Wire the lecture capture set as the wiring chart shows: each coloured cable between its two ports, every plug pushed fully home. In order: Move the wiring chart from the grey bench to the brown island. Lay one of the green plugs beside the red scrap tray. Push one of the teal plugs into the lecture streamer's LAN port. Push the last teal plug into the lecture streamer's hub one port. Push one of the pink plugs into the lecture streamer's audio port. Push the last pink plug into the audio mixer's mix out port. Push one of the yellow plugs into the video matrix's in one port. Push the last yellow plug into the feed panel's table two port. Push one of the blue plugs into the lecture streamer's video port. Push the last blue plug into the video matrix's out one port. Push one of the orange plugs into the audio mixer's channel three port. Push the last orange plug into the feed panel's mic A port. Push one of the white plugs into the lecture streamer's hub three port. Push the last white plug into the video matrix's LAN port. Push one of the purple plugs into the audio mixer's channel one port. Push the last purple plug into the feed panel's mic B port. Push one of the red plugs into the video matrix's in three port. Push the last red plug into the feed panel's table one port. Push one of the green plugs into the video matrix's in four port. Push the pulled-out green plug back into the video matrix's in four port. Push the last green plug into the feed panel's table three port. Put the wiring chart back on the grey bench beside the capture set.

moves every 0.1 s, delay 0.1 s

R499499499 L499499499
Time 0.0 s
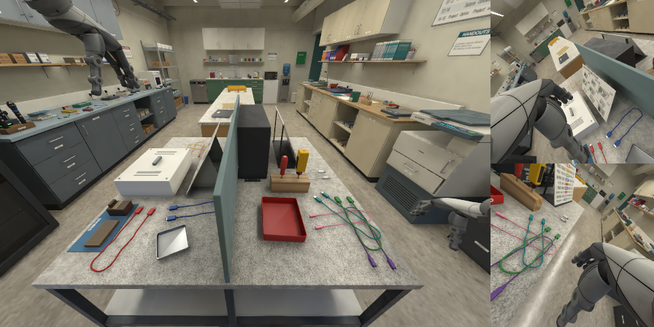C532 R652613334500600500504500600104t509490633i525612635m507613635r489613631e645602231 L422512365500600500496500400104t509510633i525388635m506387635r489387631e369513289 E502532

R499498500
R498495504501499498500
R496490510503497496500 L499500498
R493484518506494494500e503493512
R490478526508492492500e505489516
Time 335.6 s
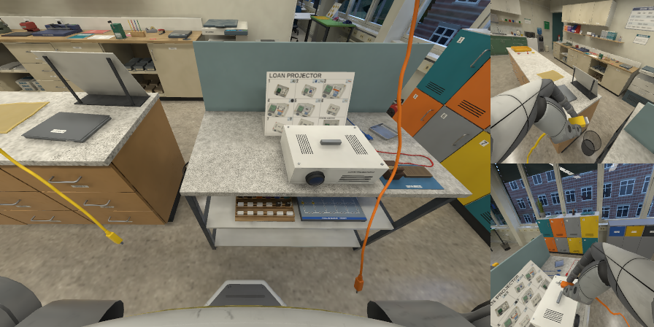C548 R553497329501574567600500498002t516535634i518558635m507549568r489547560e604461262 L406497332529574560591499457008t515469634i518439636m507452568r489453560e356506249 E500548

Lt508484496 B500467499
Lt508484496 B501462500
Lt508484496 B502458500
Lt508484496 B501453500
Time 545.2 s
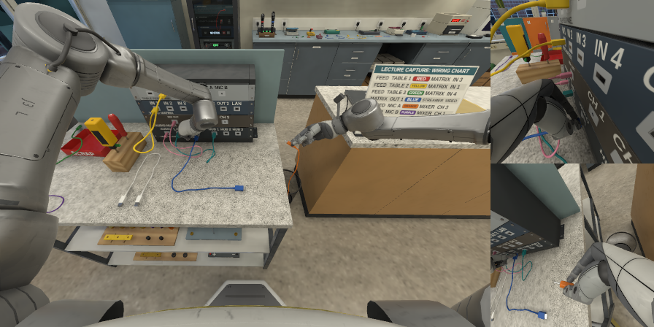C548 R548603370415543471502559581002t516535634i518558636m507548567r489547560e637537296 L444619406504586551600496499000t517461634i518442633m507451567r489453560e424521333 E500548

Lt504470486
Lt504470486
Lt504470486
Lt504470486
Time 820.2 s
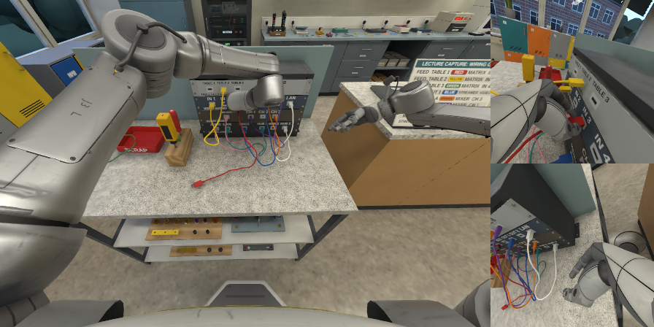C548 R589595382415543468500559581012t515531634i517571635m507547580r489543571e639539292 L494587415500566575600498502007t515468635i517439636m507452567r489454560e456522334 E500548

L498500503t504466487
Lt504466487
Lt504466487
Lt504466487
Lt504466487
Lt504466487
R501491497501500500500 L499499502t502482495i503518493
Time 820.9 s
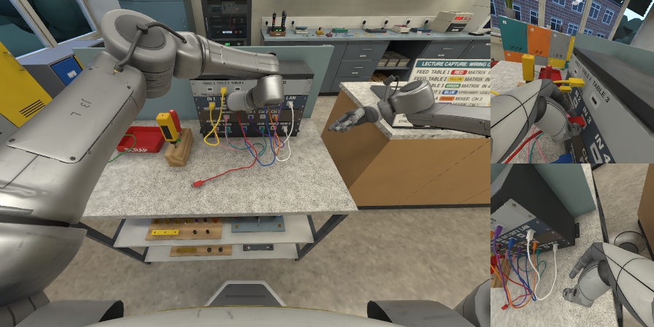C548 R589595382415543468500559581012t515531634i517571635m507547580r489543571e639539292 L494587415500566575600498502007t515468635i517439636m507452567r489454560e456522334 E500548

R505477492501501500500 L499499500t500499500i500501500
R513466483506506497500 Lt500501500i500499500
R521463472513514493500
R526463463517519489500 L498492491t500500499i500500499
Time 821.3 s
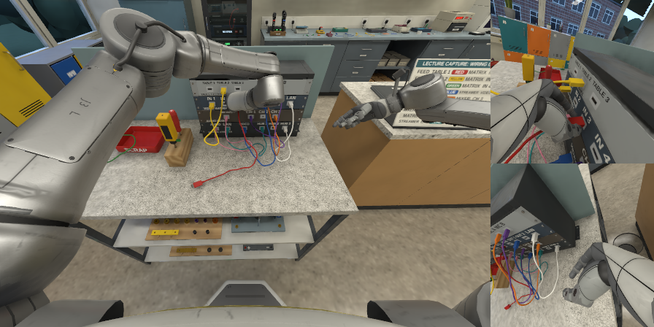C549 R592588379415545473503556583012t515531634i517571635m507547580r489543571e642534285 L494587414500566575600498502009t515470635i517437636m507452567r489454560e456522333 E500548

R527465458518521487500 L497480475500501500500t500501500
R525467458517522485500 L493468462499504500500t499504499i499496499m500500501r500500501
R523471459514522484500 L487462454498508500500t499506500i499490500m500500502r500502505
R522473461512521483500 L478461451498511500500i499490500m500501507r500503507
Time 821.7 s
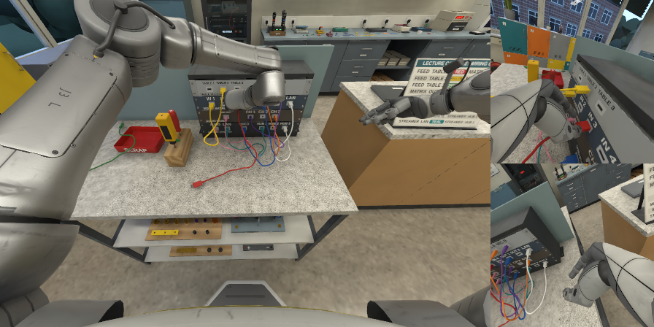C549 R603575365423563511538531587012t515531634i517571635m507547580r489543571e650522251 L493581406502566575600498499011t515471635i517436635m507452567r489453560e450514332 E500548

R522475464510521482500 L469464450497512500500t500501500m500503507r500503507
R523477467507519484500 L459469452497512500500t500498500m500501508r500501506
R523480471504514488500 L451474455497512501500m499499504r500500504
R517486479501507493500 L445480460497512501500m499499504e432477464
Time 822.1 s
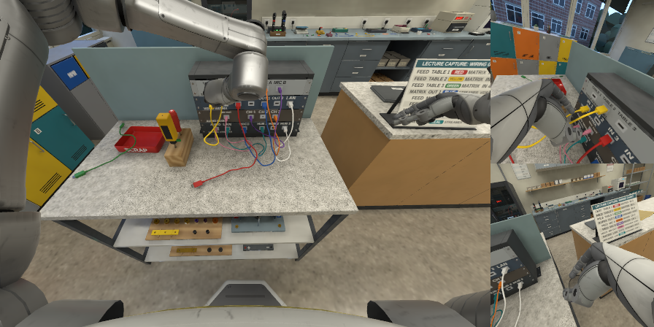C548 R614565351448574542567505574012t515531634i517571635m507547580r489543571e649518228 L482566387514568572598498483018t514475634i516426635m507454575r489457568e428497324 E500548

R508493490e500503492 L440486464497511501500r500500502e428485459
R502499498499501499500 L437491468497511501500m500500502r500500501e424495452
L434494472497512502500m500500502e422504444
L432496474497512502500e422513435
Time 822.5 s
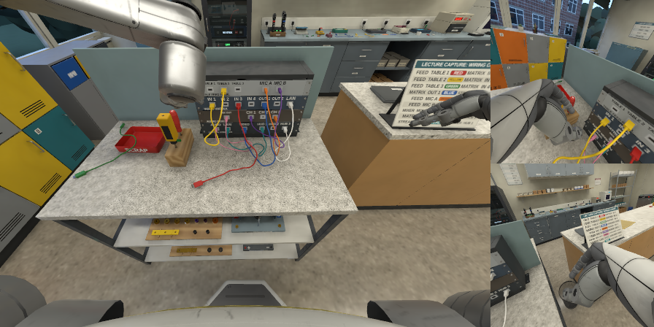C548 R619562346455576547572500570012t515531634i517571635m507547580r489543571e648519221 L459560372525570567594499466018t515473634i516425635m506453579r489457571e397491307 E500548

L432498475497512501500e426522428
L432500476498512501500e432532420
L432501478498512501500e442540415
L432502479498512502500e454546414
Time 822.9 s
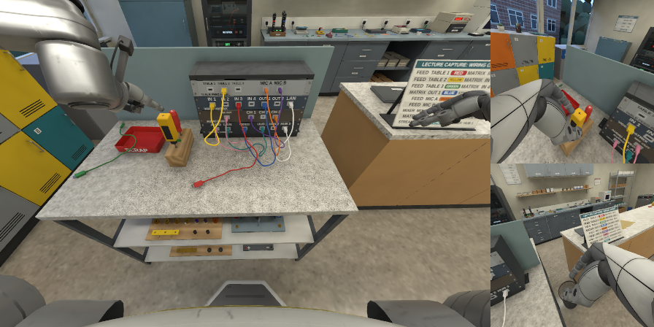C548 R619562346455576546572500570012t515531634i517571635m507547580r489543571e649519221 L428560361536573558585499448017t515473634i516425635m507454580r489457571e360504268 E500548

R500499500 L432502481498512502500
L434503481499512501500
L437502483499511501500
L443502484499509501500e496531449
